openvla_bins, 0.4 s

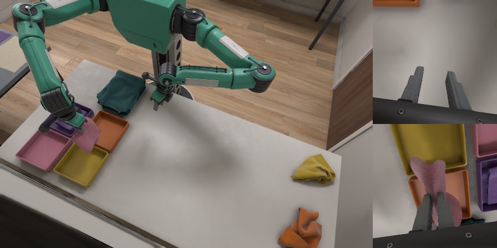R -448 22 934, -4 49 87, -91 -38 18, 9. L -131 -87 1046, -28 52 80, 51 -63 59, 35. Base. Camera 1049, 4 -50 -86

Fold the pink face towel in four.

118 162 114 127 126 127 15 128 128 128 128 128 128 80 128 128 128
